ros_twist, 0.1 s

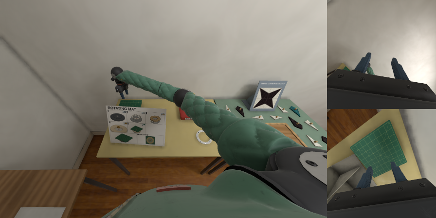R 899 128 194, 0 0 -100, 86 -51 0, 52. L 458 567 728, 94 -33 8, -26 -59 76, 58. Base. Head -14 48. Camera 138 -10 814, 64 -17 -75, -25 -97 1

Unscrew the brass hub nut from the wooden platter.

right_twist: {linear: {x: -0.001, y: -0.002, z: -0.004}, angular: {x: 0.00, y: 0.00, z: 0.00}}
right_gripper: {position: 0.052}
left_twist: {linear: {x: 0.108, y: -0.084, z: -0.194}, angular: {x: -0.05, y: 0.23, z: -0.22}}
left_gripper: {position: 0.036}
cmd_vel: {linear: {x: 0.000, y: 0.000}, angular: {z: 0.00}}
head: {pan: 0.00, tilt: 0.00}
